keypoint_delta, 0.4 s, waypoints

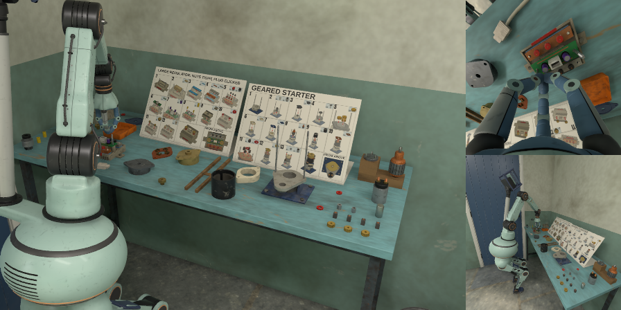R -460 680 1589, 0 100 0, -9 0 100, 0, tips 0 -6 147, 7 4 148, -7 5 147. Base. Camera 783, 1 44 90, 100 -1 0

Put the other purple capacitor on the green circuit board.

R501508498501501499501501499t500504498i493495496m506496497 B500500500
